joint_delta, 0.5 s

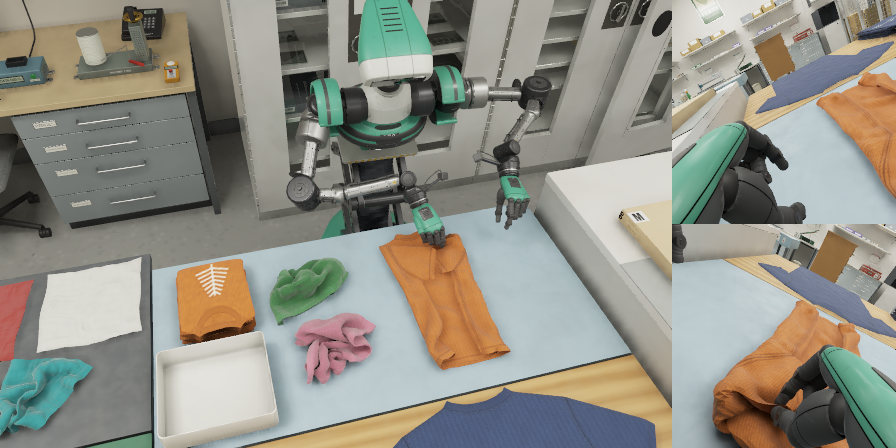R joints 71 25 -70 114 19 -78 78, 539 66 827, 19 27 -94, 97 7 22, 0, tips 15 41 122, 16 55 124, 6 45 63, -10 43 56, -22 42 51. L joints 90 87 -79 131 39 -41 72, 553 249 902, 39 -23 -89, -92 -4 -39, 24, tips 15 -20 125, 15 -74 126, 6 -44 74, -10 -40 66, -22 -39 59. Torso joints 147. Base. Camera 1601 -457 2077, -69 13 -71, 19 98 -1

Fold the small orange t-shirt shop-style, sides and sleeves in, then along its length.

R519497487519460493516500t505532482i507469482m500499501r500500500l500500500 L501501501501502499499500t500500500i500500500m500500500r500500499l500500500 B500500500
